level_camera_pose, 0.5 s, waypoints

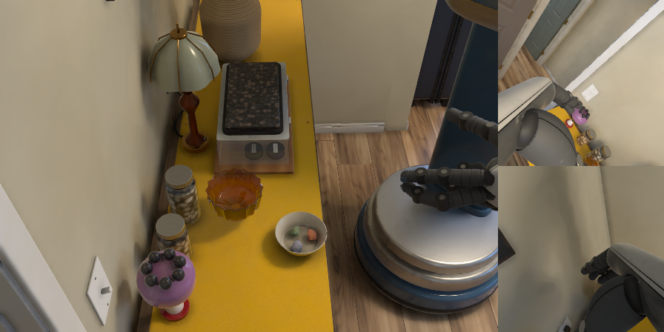R -46 585 1307, -73 66 -17, -23 0 97, 136, tips 21 -15 175, 30 148 177, 6 149 178, -18 150 173, -40 147 146. L 292 645 632, -74 25 62, 59 -19 79, 136, tips 21 16 175, 33 -146 178, 9 -149 178, -14 -57 98, -31 -54 88. Camera 1972, -3 73 68, 100 4 0
R489646577427566483477500597136t500500500i500500500m500500500r500500500l500500500 L573661408426525562559481579136t500500500i500500500m500500500r500500500l500500500

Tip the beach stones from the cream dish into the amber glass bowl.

R489646577426566483477500597136 L570676419427537558560494580111t500482501i500515500m500517500r500500496l501499497
